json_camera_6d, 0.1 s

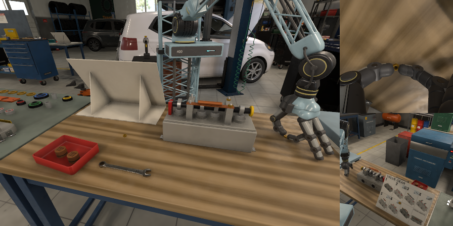R 463 93 655, -1 88 48, 42 44 -79, 7, tips 0 -17 158, 30 125 157, 0 14 161, -30 124 157. Base. Camera 394, 0 -88 -47
{"arm": {"position": [0.463, 0.093, 0.655], "rotation": [0.905, -0.197, 0.377, 0.425, 0.440, -0.791], "gripper": 0.007, "thumb": [0.000, -0.017, 0.158], "index": [0.030, 0.125, 0.157], "middle": [0.000, 0.014, 0.161], "ring": [-0.030, 0.124, 0.157]}, "base": [0.000, 0.000, 0.000]}

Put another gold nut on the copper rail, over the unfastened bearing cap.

{"arm": {"position": [0.463, 0.093, 0.655], "rotation": [0.905, -0.197, 0.377, 0.425, 0.441, -0.791], "gripper": 0.000, "thumb": [0.000, -0.016, 0.156], "index": [0.030, 0.122, 0.160], "middle": [0.000, 0.010, 0.157], "ring": [-0.030, 0.119, 0.161]}, "base": [0.000, 0.000, 0.000]}
